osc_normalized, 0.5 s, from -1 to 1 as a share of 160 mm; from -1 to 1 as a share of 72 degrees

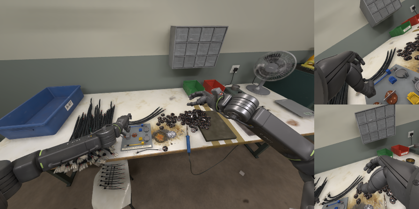R 516 -223 297, 44 70 -56, 86 -50 6, 39, tips 13 14 104, 20 65 105, 5 66 105, -8 34 56, -17 33 50. L 587 87 103, 43 -28 -86, -86 15 -48, 32, tips 12 -8 92, 12 -70 93, 5 -36 62, -8 -34 56, -18 -33 50. Base. Head -8 38. Camera 139 -13 588, 78 -11 -62, -14 -99 0

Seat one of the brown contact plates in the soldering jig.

[0.000, 0.000, 0.000, 0.000, 0.000, 0.000, 0.02, 0.000, 0.000, 0.000, 0.000, 0.000, 0.000, 0.000, 0.000, 0.000, 0.000, 0.000, 0.000, 0.000, 0.000, 0.000, 0.007, 0.012, -0.008, 0.012, -0.004, 0.000, 0.23, 0.003, -0.019, -0.003, 0.003, 0.019, -0.003, 0.000, 0.000, 0.000, 0.000, 0.000, 0.000, 0.000, 0.000, 0.000, 0.000, 0.000, 0.000, 0.000, 0.000]
